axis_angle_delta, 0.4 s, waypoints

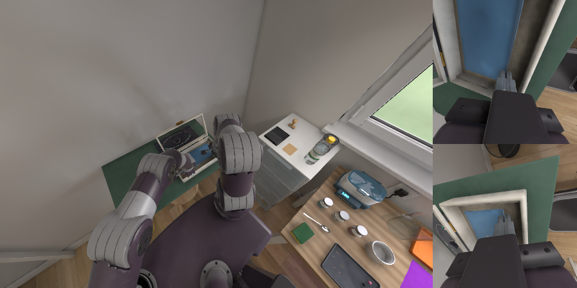R 381 -382 26, 29 -3 -96, -95 8 -29, 2. L 400 -180 26, 29 -2 -96, -95 9 -29, 2. Base. Camera -5 -53 843, 43 -40 -81, -68 -74 0

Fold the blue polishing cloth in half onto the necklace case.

right position: 0.0 -0.1 0.1; rotation: -0.55 0.84 0.04 0.6; gripper: 1.5
left position: 0.1 0.0 0.1; rotation: 0.69 0.10 0.72 0.1; gripper: 1.5
base: 0.0 0.0 0.0
